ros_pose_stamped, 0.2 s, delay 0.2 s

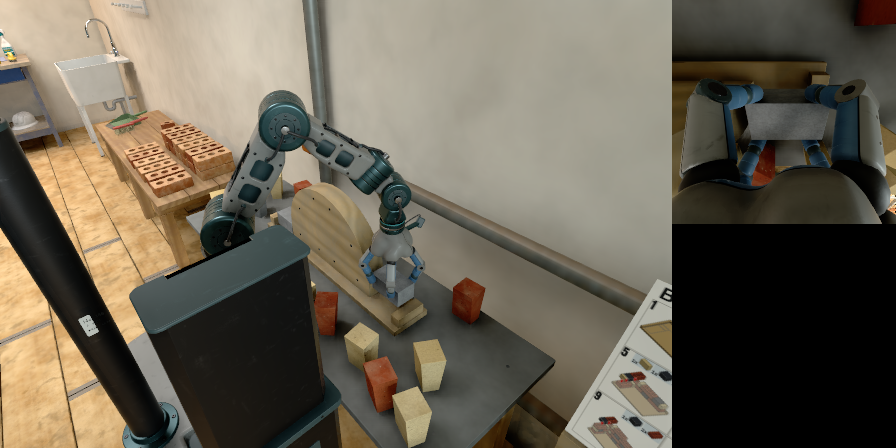R -8 -450 111, 0 0 -100, -69 72 0, 80, tips 0 -49 156, 49 0 157, 0 50 157, -50 0 157. Base. Camera -572 113 821, 68 -48 -56, -62 -79 -7
pose: {position: {x: -0.0083, y: -0.4499, z: 0.1107}, orientation: {x: 0.372, y: -0.928, z: -0.002, w: 0.000}}
gripper: {position: 0.0800}
thumb: {thumb_x: 0.0000, thumb_y: -0.0491, thumb_z: 0.1563}
index: {index_x: 0.0489, index_y: 0.0000, index_z: 0.1572}
middle: {middle_x: 0.0000, middle_y: 0.0499, middle_z: 0.1573}
ring: {ring_x: -0.0495, ring_y: 0.0000, ring_z: 0.1572}
base: {forward: 0.0000, left: 0.0000, turn_left: 0.000}

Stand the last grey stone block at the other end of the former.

pose: {position: {x: -0.0003, y: -0.4491, z: 0.1126}, orientation: {x: 0.373, y: -0.928, z: -0.001, w: 0.000}}
gripper: {position: 0.0652}
thumb: {thumb_x: 0.0000, thumb_y: -0.0177, thumb_z: 0.1462}
index: {index_x: 0.0030, index_y: 0.0000, index_z: 0.1376}
middle: {middle_x: 0.0000, middle_y: 0.0035, middle_z: 0.1378}
ring: {ring_x: -0.0032, ring_y: 0.0000, ring_z: 0.1376}
